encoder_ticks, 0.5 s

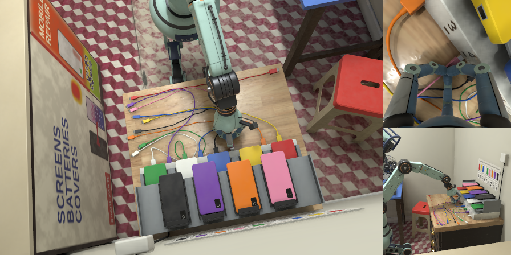R joints -6 16 88 -4 37 77, 627 57 13, 43 2 -90, 33 -94 13, 1, tips 0 -8 132, 7 4 129, -6 6 132. Torso joints 60. Base. Camera 867 -41 1054, -28 -2 -96, 17 98 -7
1980,2235,3045,2002,2471,2927,1,0,-8,132,7,4,129,-6,6,132,60,0,0,2048

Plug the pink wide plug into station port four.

1996,2233,3047,2066,2464,2874,0,0,-3,128,4,2,127,1,0,126,60,0,0,2048
